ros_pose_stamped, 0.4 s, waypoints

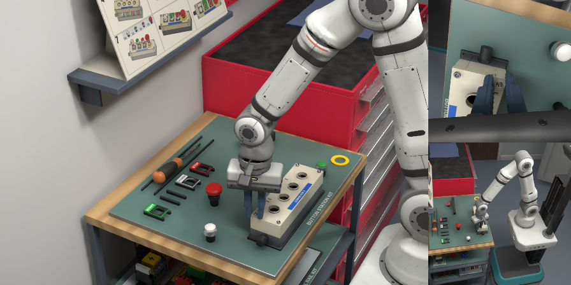R 418 27 890, 1 -1 -100, 94 34 0, 14. Base. Camera -116 1024 1799, 45 -71 -54, -85 -52 -3
pose: {position: {x: 0.4181, y: 0.0268, z: 0.8895}, orientation: {x: 0.576, y: 0.818, z: -0.002, w: 0.007}}
gripper: {position: 0.0141}
base: {forward: 0.0000, left: 0.0000, turn_left: 0.000}

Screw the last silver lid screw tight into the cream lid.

pose: {position: {x: 0.4161, y: 0.0250, z: 0.8891}, orientation: {x: 0.389, y: 0.921, z: -0.001, w: 0.008}}
gripper: {position: 0.0000}
